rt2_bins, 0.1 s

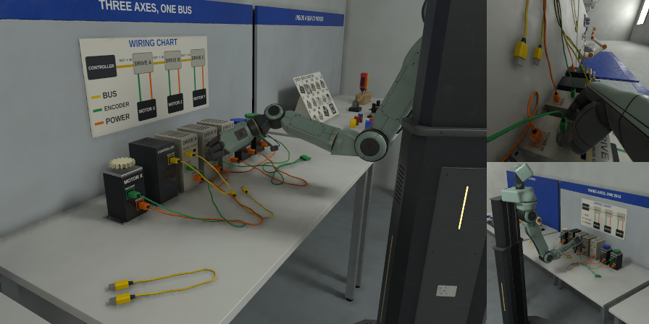R 256 658 96, 35 74 -57, -89 46 4, 21, tips 21 29 149, 21 84 150, 8 53 83, -13 50 74. Base. Camera -1031 438 521, 94 8 -32, 9 -100 0

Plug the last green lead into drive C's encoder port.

0 127 124 129 128 128 128 214 128 128 128 128 127 128 128 128 126 128 128 128 128 128 128
